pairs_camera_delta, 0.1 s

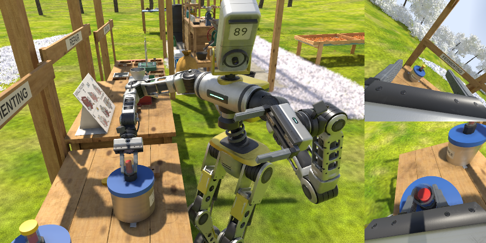R -203 183 1057, 10 90 -42, -99 7 -8, 37. L 154 34 630, -96 20 -19, -28 -75 60, 110. Base. Camera 828, -3 -90 -44

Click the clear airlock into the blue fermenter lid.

R: position x=+0 y=-3 z=-1 rotation rx=+0.6 ry=+0.0 rz=-0.1 grip=-37 | L: position x=+0 y=+0 z=+0 | base forward=+0 left=+0 turn_left=+0.0
